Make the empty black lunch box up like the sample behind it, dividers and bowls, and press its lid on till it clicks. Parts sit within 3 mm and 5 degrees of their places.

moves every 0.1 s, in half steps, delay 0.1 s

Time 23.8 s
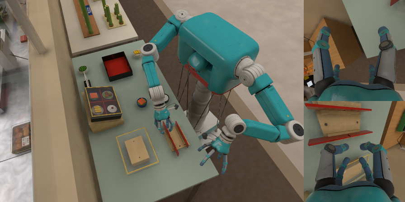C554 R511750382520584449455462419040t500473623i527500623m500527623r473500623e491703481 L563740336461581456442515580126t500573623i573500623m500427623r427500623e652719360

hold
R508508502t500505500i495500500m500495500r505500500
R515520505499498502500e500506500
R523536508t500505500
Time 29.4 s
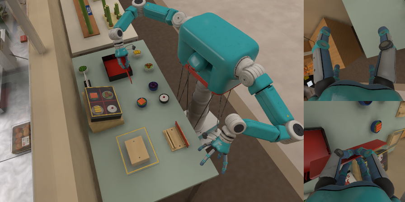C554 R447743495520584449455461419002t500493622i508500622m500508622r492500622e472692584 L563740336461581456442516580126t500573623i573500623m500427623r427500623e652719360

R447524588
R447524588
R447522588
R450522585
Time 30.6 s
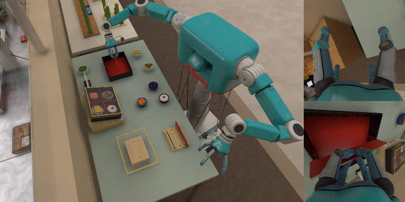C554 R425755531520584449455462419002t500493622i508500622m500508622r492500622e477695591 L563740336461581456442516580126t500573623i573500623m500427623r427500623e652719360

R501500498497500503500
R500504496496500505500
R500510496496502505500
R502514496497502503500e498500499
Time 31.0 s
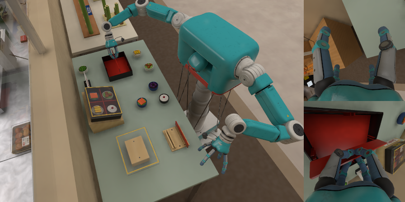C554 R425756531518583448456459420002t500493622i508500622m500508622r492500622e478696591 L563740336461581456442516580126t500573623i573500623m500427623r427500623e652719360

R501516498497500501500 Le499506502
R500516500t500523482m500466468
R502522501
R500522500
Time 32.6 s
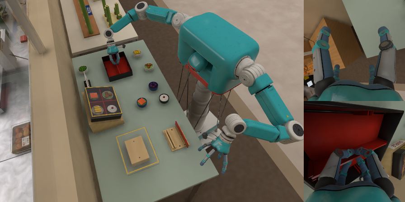C554 R425769530517583446456458421005t500491623i509500623m500509623r491500623e477702590 L563740336461581456442516580126t500573623i573500623m500427623r427500623e652720361

R502500501t500497499i503500499m500503499r497500499
Rt500492500i508500500m500508500r492500500
Rt500491500i509500500m500509500r491500500
Rt500493501i507500501
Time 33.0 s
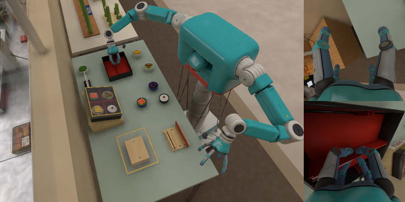C554 R425770530517583446456458421016t500485622i514500622m500515623r486500623e477702590 L563740336461581456442516580126t500573623i573500623m500427623r427500623e652720361

Rt500498501i503500501m500503501r497500501
hold
hold
Rm500499500
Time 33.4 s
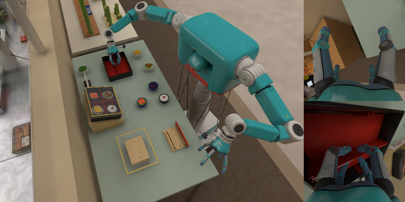C554 R425770530517583446456458421024t500481623i519500623m500519624r481500623e477702590 L563740336461581456442516580126t500573623i573500623m500427623r427500623e652720361

hold
hold
R500480500t500492500i508500500m500508500r492500500
R501460498
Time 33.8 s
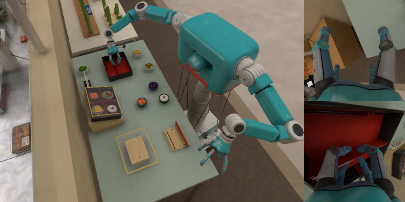C554 R425768530517583446456458421026t500480623i520500624m500520623r480500624e477702590 L563740336461581456442516580126t500573623i573500623m500427623r427500623e652720361

R506438492
R515426483501500503500
R534438459501502507500e511450518
R553456432501504512500
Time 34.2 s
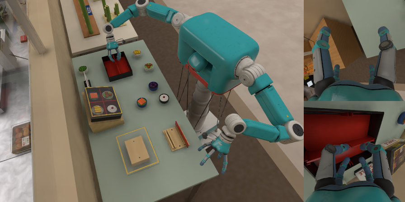C554 R427756527515583447456457421039t500474623i527500624m500527624r474500624e478696592 L563740336461581456442516580126t500573623i573500623m500427623r427500623e652720361

R563472421500504515500
R564480419500506520500
R564484417502506521500
R565484415501506518500
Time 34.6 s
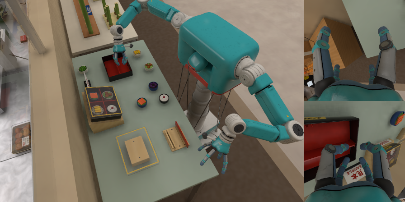C554 R440751510502585447459452422039t500474623i527500624m500527624r473500624e481688595 L563740336461581456442516580126t500573623i573500623m500427623r427500623e652720361

R566482414501504518500
R564484417501504516500
R564486417500504513500
R563486416500506513500
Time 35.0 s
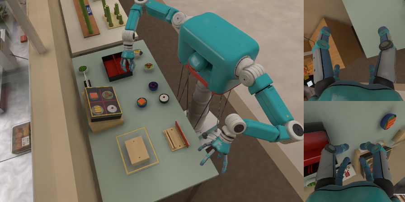C554 R454748491490584447463448423040t500474623i527500624m500527624r473500624e477689590 L563740336461581456442516580126t500573623i573500623m500427623r427500623e652720361

R563486416501504512500
R563486416500504509500
R563488416500504509500e460536405
R563490415e465530394
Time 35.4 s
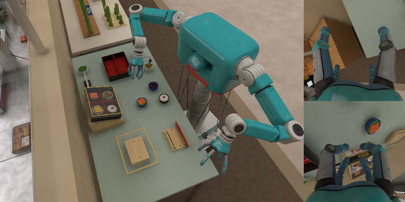C554 R468745472481583448465445424040t500474623i527500624m500527624r473500624e468698574 L563740336461581456442516580126t500573623i573500623m500427623r427500623e652720361

R563492415501500503500
R565492415
R564492417
R562494418502500496500
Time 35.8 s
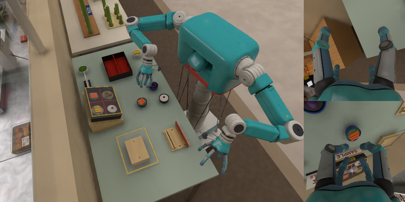C554 R481744453479583448466444424040t500474623i527500624m500527624r473500624e462704549 L563740336461581456442516580126t500573623i573500623m500427623r427500623e652720361

R563494416501498494500
R563496415500496491500
R563498416501496489500
R564498419501496489500e529502408
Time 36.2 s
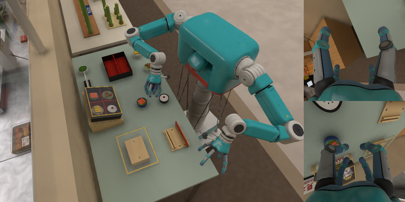C554 R495743435485584449464447423040t500474623i527500624m500527624r473500624e464708525 L563740336461581456442516580126t500573623i573500623m500427623r427500623e652720361

R563498416500496487500e533502414
R563498416499496484500e539506419
R563498416499496482500
R563498416500494480500
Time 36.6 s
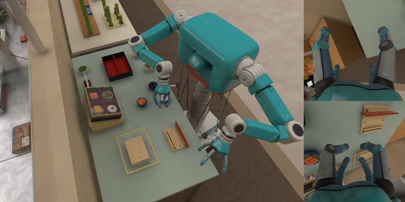C554 R509743416495586449461451422040t500474623i527500624m500527624r473500624e471709506 L563740336461581456442516580126t500573623i573500623m500427623r427500623e652720360

R563502416498494479500
R562506418498494479500
R556516427500494480500
R546524438499496482500
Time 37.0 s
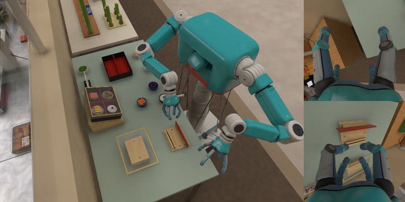C554 R523745398511586450458458420040t500474623i527500624m500527624r473500624e483711490 L563740336461581456442516580126t500573623i573500623m500427623r427500623e652720361

R533522456498498486500
R521516472497498492500
R510508487
hold
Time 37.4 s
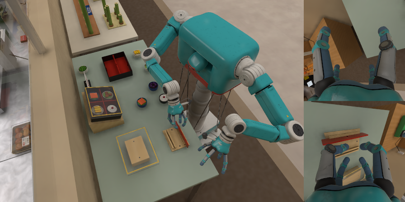C554 R530750389520584449456461419040t500474623i527500624m500527624r473500624e492714483 L563740336461581456442516580126t500573623i573500623m500427623r427500623e652720361

R499498502500500500500
hold
R502498501t500505500i495500500m500495500r505500500
R507510499i494500500m500494500r506500500
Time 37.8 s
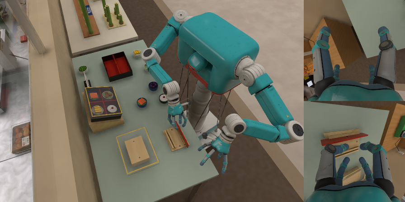C554 R529750389520584449456461419038t500475623i526500624m500526624r474500624e492714483 L563740336461581456442516580126t500573623i573500623m500427623r427500623e652720361

R510524498t500505500i494500500m500494500r506500500
R513540495t500503499i495500498m500495498r505500498
R516552494t500510496i486500494m500486494r514500494e517522497
R513556495t500503499i495500498m500495498r505500498e516522499
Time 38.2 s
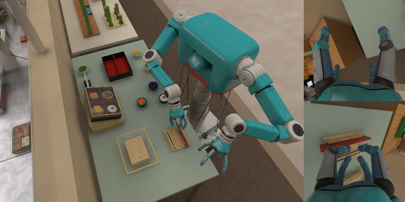C554 R532757388520584449456462419026t500480623i520500623m500520623r480500623e494717482 L563740336461581456442516580126t500573623i573500623m500427623r427500623e652720361

R507554499500502500500t500506497i491500496m500491496r509500496
R504542500t500496502i506500503m500506503r494500503
R504528502i506500503m500506503
R502512501
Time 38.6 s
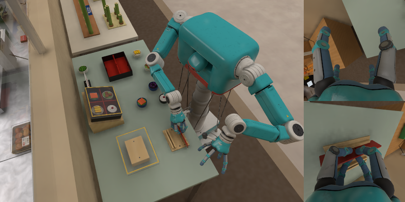C554 R533768387520584449455462419017t500484621i515500621m500515621r486500621e498722482 L563740336461581456442516580126t500573623i573500623m500427623r427500623e652720361

hold
Rt500496503
Rt500495503r496500502
Rt500494503r495500502
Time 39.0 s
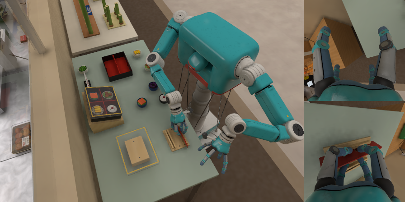C554 R533768387520584449455461419020t500485621i519500623m500519623r484500622e498722483 L563740336461581456442516580126t500573623i573500623m500427623r427500623e652720361

R498496504t500493503
R497490507t500492503r494500502
R494490513t500492503r495500502
R495494515r499500500
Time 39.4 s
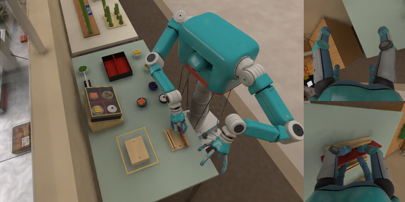C554 R533767388520584449455462419025t500480623i519500623m500519623r479500624e497722483 L563740336461581456442515580126t500573623i573500623m500427623r427500623e652720361

Rr502500499
Rt500501499
R502496501t500504498
Rr501500500
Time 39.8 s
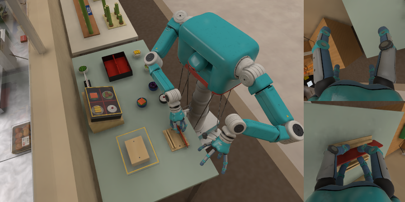C554 R532767390519584449455462419028t500477624i519500623m500519623r480500623e496723484 L563740336461581456442515580126t500573623i573500623m500427623r427500623e652720361

Rt500506499i496500500m500496500r504500500
Rt500505500r505500500
Rt500505500i495500500m500495500r505500500
Rt500505500i495500500m500495500r505500500
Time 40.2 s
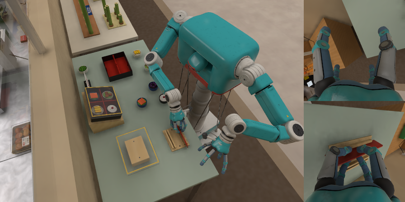C554 R532767390519584449455462419018t500484623i516500623m500515623r484500623e495723484 L563740336461581456442516580126t500573623i573500623m500427623r427500623e652720361

Rt500505500i495500500m500495500r505500500
Rt500505500i495500500m500495500r505500500
Rt500505500i495500500m500495500r505500500
Rt500500499i495500500m500498500r506500500
